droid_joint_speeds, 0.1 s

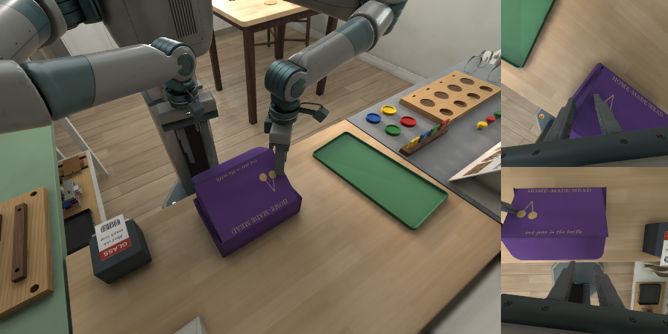R joints 91 26 -105 135 -100 79 -61, 395 -79 205, 1 0 -100, -16 -99 0, 40. L joints 81 32 -98 116 -103 82 -50, 509 111 149, 0 0 -100, 70 -71 0, 40. Torso joints 818. Base. Camera 877 -192 674, -58 32 -75, 53 85 -5

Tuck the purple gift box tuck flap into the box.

[-0.32, -0.13, -0.25, -0.13, -0.48, -0.04, -0.18, 0.69, 0.00, 0.00, 0.00, 0.00, 0.00, 0.00, 0.00, 0.69, 0.000, 0.000, 0.000, 0.00]
